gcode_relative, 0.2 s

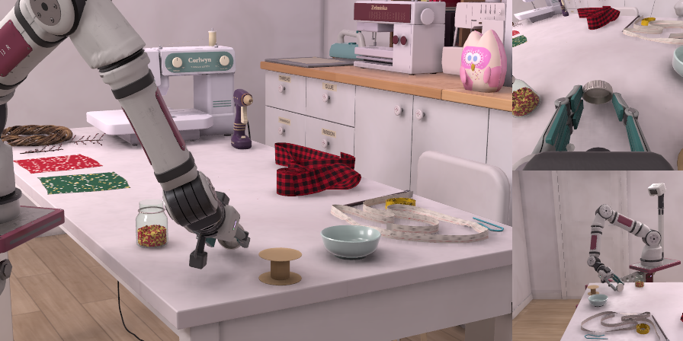R 427 -443 37, 87 6 -50, -1 -99 -14, 49. Camera -965 -936 472, 93 29 -21, 30 -95 0

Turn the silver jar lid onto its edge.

G91 G1 X0.4 Y0.6 Z-1.3 A0.0 B0.0 C0.0 S39.7
